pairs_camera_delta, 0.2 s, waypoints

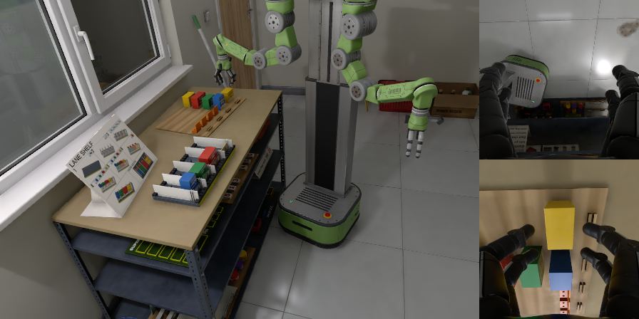R -85 -479 2202, 10 82 56, 90 17 -41, 58, tips 18 -37 146, 18 37 146, -18 37 146, -18 -37 146. L 736 -62 1501, 10 83 55, -38 55 -75, 126, tips 18 74 147, 18 -74 147, -18 -74 147, -18 74 147. Base. Camera 957, -10 -82 -56

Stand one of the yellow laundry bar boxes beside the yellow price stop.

R: position x=-2 y=+2 z=-5 rotation rx=+0.3 ry=+0.0 rz=-0.1 grip=+1 thumb thumb_x=+0 thumb_y=+0 thumb_z=+0 index index_x=+0 index_y=+0 index_z=+0 middle middle_x=+0 middle_y=+0 middle_z=+0 ring ring_x=+0 ring_y=+0 ring_z=+0 | L: position x=-1 y=+5 z=-3 rotation rx=+0.4 ry=+0.0 rz=-0.1 | base forward=+2 left=+0 turn_left=+0.0
